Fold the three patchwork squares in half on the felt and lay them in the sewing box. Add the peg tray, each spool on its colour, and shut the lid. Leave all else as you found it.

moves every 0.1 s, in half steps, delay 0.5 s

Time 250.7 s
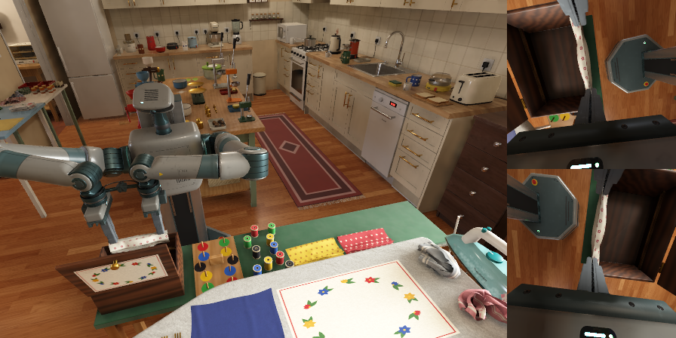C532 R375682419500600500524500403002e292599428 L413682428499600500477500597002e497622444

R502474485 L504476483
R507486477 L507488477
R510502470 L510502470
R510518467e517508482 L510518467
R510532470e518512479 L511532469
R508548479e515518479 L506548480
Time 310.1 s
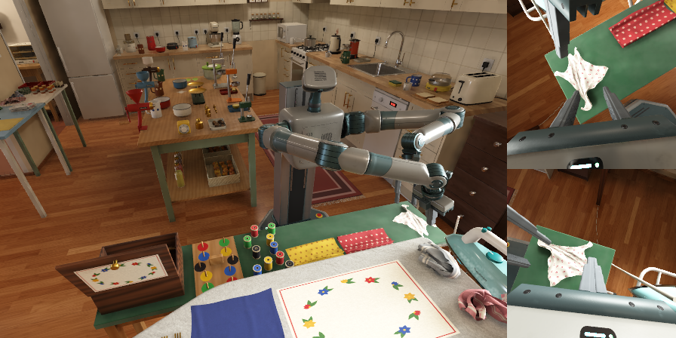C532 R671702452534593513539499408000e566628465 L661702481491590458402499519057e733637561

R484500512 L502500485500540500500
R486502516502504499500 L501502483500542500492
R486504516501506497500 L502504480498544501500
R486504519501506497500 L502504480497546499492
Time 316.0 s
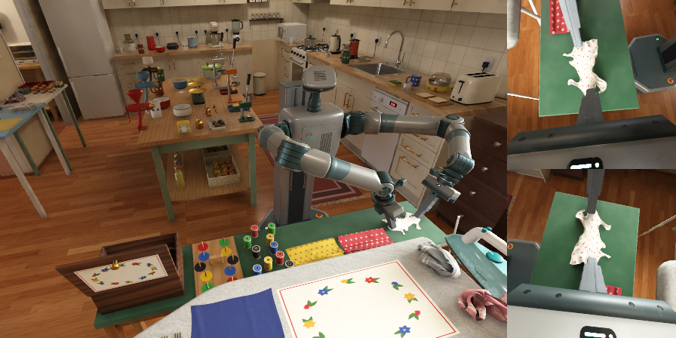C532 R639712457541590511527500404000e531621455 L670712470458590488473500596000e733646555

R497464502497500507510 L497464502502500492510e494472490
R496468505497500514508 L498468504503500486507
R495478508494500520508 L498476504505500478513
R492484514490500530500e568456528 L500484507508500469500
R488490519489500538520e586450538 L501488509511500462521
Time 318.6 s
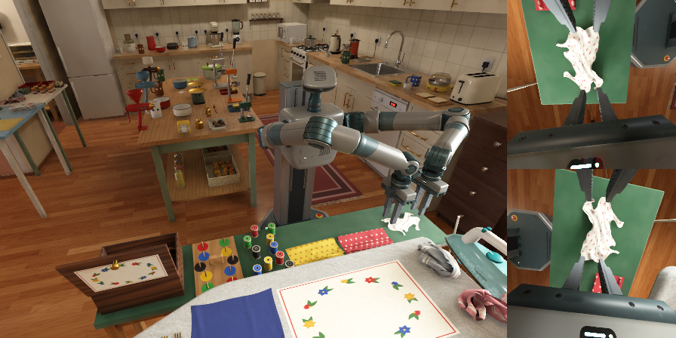C532 R636707462501600500527500404033e556607468 L669707472499600500463500593027e722631538

R498514501 L498514501
R498510501500500500497 L498510501
R497508502
R498508501500500500504 L498508501500502500503
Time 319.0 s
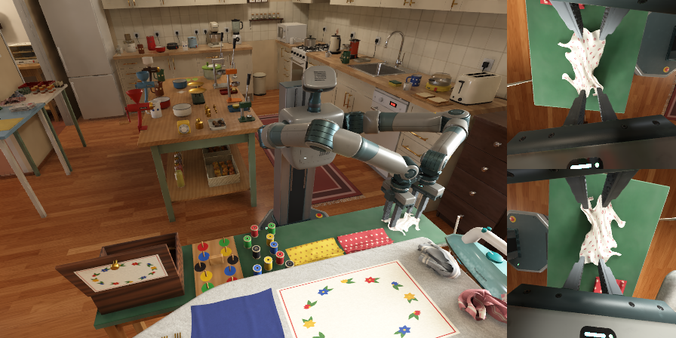C532 R636711462501600500525500403033e557610467 L667711472499600500453500588027e722632537

R497508502
R495508503500500500503 L499508503500504500505
R494508506 L500508504500506500500
R493508507498498501505 L503508505500506500506
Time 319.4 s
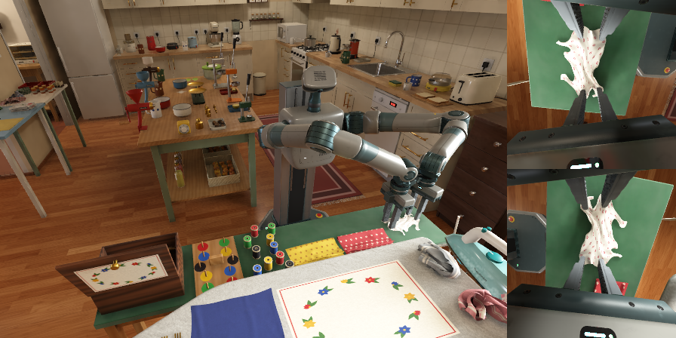C532 R636713462501600500525500403030e557611467 L667713472499600499453500588027e722634536

R491508508 L504508507500508500500
R491508508498498501505 L505508508500508500506
R489508509 L507508507500510500500
R490508511500498500505 L507508507502510499507
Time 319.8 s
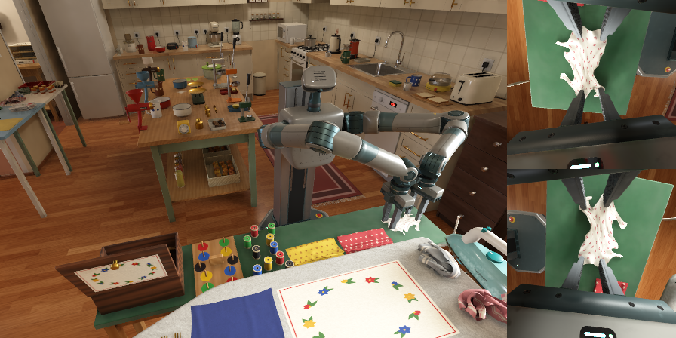C532 R636713462501600500525500403036e557611467 L667713472499600499453500588034e722634536

R488508510 L510508508502510499500
R489508509500498500505 L510508508502510499505e502500503
R489508509 L510508508500508500500
R489508509499498503503 L509508506500508500504
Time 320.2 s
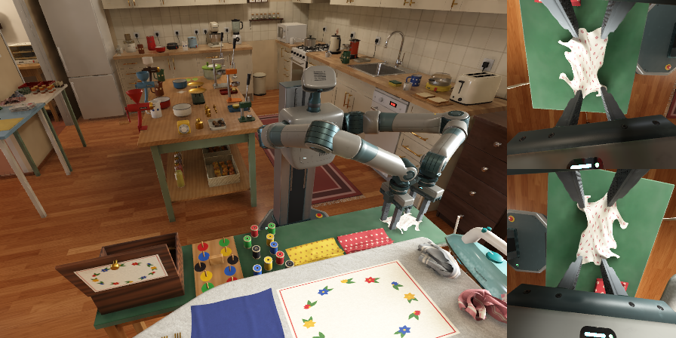C532 R636713462501600500526500403045e557611467 L667713472499600499457500590045e722634537

L509508506501506497500
R491508508 L507508507501506497500
hold
R493508507 L506508506502504499500
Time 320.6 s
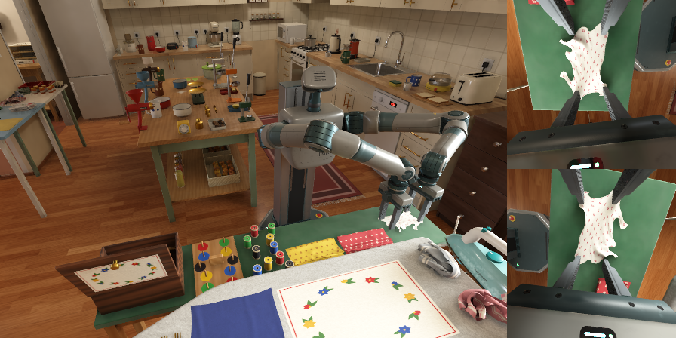C532 R635713463501600500526500403053e556610467 L668713473499600499462500592056e723634538

hold
R493508504498500501503
hold
hold
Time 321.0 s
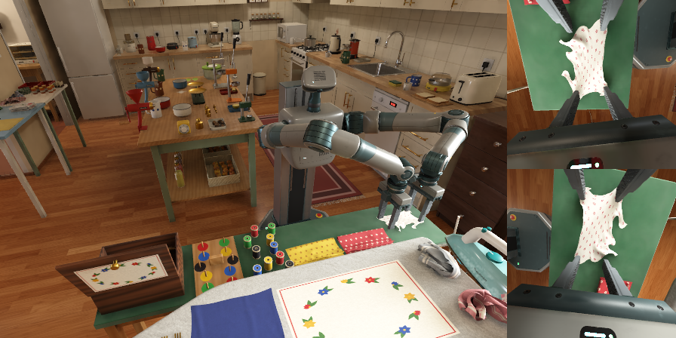C532 R634713464501600500527500404055e556610467 L669713474499600499465500594060e724634539

hold
hold
hold
R495502503
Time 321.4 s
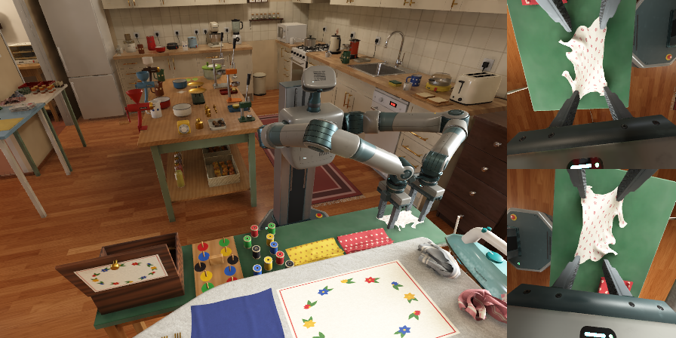C532 R634713464501600500527500404055e556610467 L669713474498600499467500594060e724634539

R495494503
R495486503
R497480502499496498490
R503478505499486498500e499492503
R505484508500472500490e501498502
R507490515500462500500
R507494515500460500500
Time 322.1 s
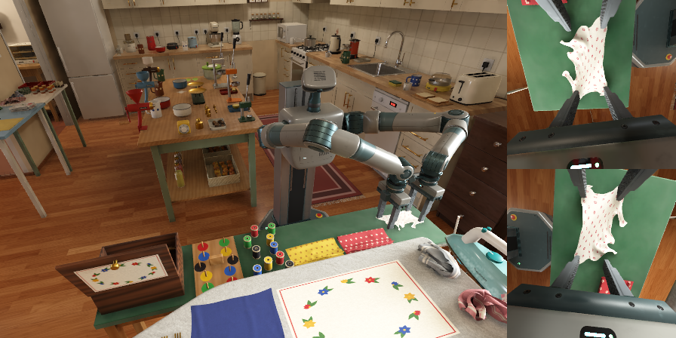C532 R634713465500600500526500404058e556610467 L669713474498600499467500594060e724634539

R505496511500470500500
hold
hold
hold
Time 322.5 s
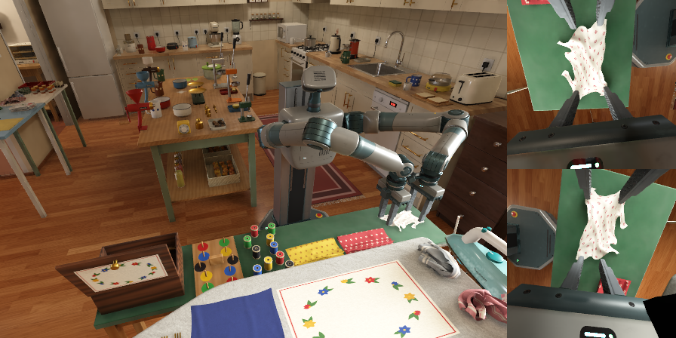C532 R634710465501600500533500405038e555608467 L669713474499600499467500594060e724634539

hold
R501502502
R503504501500502500503
R504508500500504500500
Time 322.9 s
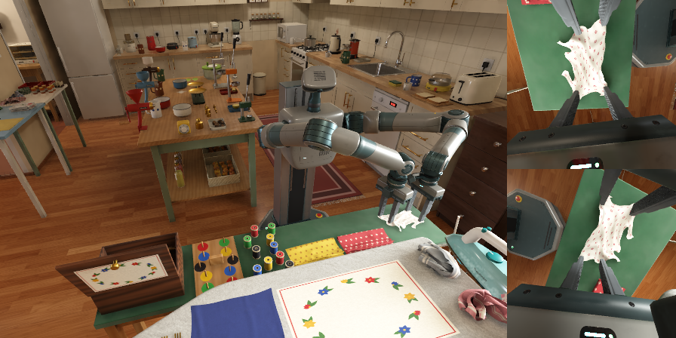C532 R635709467501600500549500413038e556609467 L669713474499600499467500594060e724634539

R506512498500506500500
R504516500
R503518501
R501516502
R498514501
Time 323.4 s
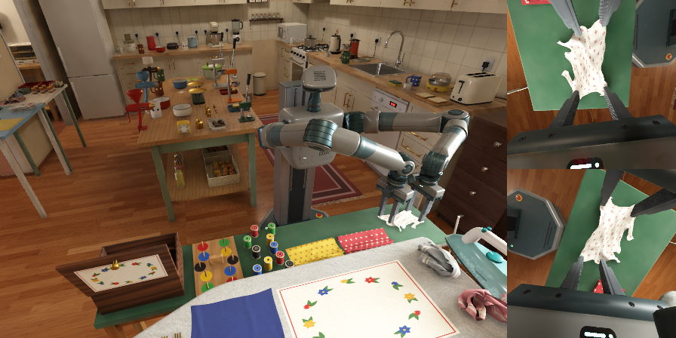C532 R635710467501600500550500413041e556609467 L669713474499600499467500594060e724634539

R498510501
R498508501500500500503 L502508503501500497503
R498508501500502500500 L502508503501500497503
R496508500500504500505
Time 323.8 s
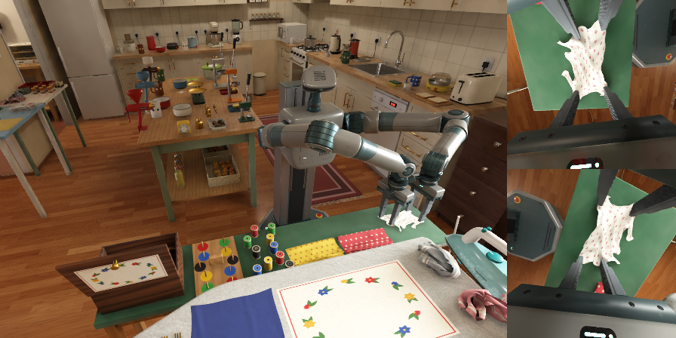C532 R636712467500600500548500412041e557611467 L669713474499600499467500594060e724634539

R494508502497506499500 L502508503500502500500
R494508502497506499507 L503508505500502500504
R491508501498508501500
R491508501500508500507 L503508505500502500505
